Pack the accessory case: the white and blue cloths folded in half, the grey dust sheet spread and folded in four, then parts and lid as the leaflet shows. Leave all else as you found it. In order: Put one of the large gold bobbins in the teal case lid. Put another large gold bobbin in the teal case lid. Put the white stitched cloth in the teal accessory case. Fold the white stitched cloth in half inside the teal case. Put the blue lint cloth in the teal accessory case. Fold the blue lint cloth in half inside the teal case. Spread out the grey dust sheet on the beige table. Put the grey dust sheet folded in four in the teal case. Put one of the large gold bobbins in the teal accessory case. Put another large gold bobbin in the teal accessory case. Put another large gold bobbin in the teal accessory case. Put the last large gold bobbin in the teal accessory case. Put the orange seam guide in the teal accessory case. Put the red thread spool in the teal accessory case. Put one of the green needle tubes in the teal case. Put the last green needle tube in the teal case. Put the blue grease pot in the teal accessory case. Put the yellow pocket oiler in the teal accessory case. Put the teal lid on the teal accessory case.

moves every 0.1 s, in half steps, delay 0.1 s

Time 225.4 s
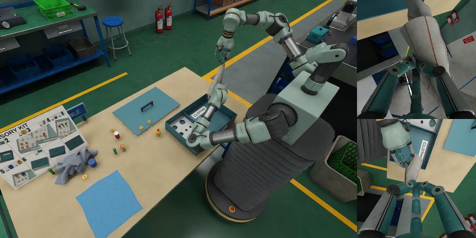C550 R573652492500600500451500587000t500492648i502504645m493503648e641603509 L582697486527543586405501530000t500506648i507495648m493495648e537701378

R499510498501498502500 L511498481474494488500
R497512499 L514498477470492486500
R497514499500496500500 L517496475466492484500
R497514499 L517496475466492484500
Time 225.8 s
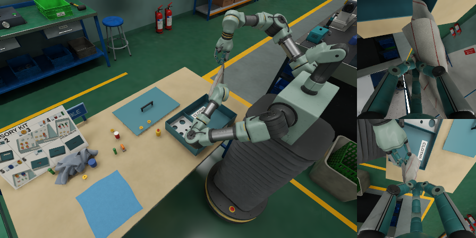C550 R572654492499600500450500587000t500492648i502504645m493503648e640604509 L584698482527554580404512525000t500506648i507495648m493495648e535697381

R496514498500496500500 L515496476466492484500
R496514498 L515498476466490484500e484462531
R496514498 L515496476466488484500
R496516498500496500500 L515492476465486487500
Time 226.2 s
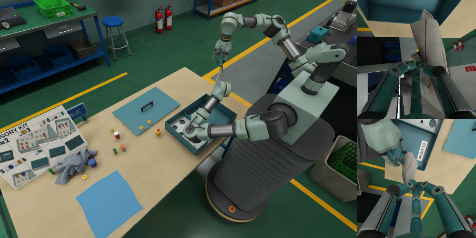C550 R570657492500600500448500586000t500492648i502504645m493503648e639605509 L586698478529566569405525516000t500506648i507495648m493495648e533692386

R494516499 L517490475466482488500
R494516499500496500500 L517486475467480490500
R494516499500496500500 L516486473469478492500
R494518499 L514484474469478492500
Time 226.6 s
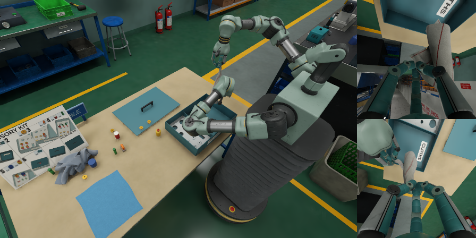C550 R569660492500600500447500585000t500492648i502504645m493503648e638607509 L588697473527576558406533500000t500506648i507496648m493494648e531685393

R494518499500496500500 L516484473467476493500
R494518499501496502500 L514484474467476493500m537523464
R494518499501496502500 L515484476467476493500
R494516499501496502500 L514484477470476493500
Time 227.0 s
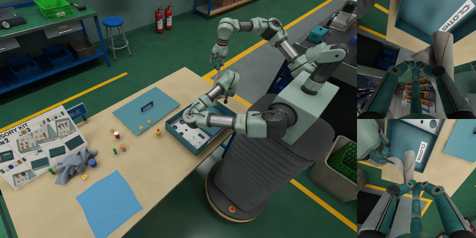C550 R568663492500600500445500583000t500492648i502504645m493503648e636609509 L590695469523585547408535481000t500506648i507496648m494494648e531679400

R494516499500496500500 L516482480472474494500
R494514499500496500500 L513480482473472496500
R494516499 L512478485476470499500
R496514500500496500500 L511476488476470499500
